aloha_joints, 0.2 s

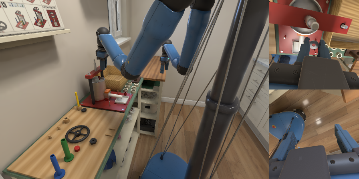R joints 46 1 114 0 -115 -46, 323 -467 142, 0 0 -100, 0 -100 0, 94. L joints -23 30 92 0 -109 42, 593 0 253, 21 -10 -97, 31 -94 16, 23. Torso joints 803. Base. Camera -63 658 557, 46 -75 -47, -85 -53 1
[-0.395, 0.530, 1.599, 0.009, -1.894, 0.732, 0.24, 0.802, 0.022, 1.982, 0.000, -2.003, -0.802, 1.00, 0.803, 0.000, 0.000, 0.000]

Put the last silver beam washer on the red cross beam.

[-0.413, 0.733, 1.312, 0.006, -1.919, 0.739, 0.00, 0.803, 0.021, 1.983, 0.001, -2.004, -0.802, 1.00, 0.803, 0.000, 0.000, 0.000]
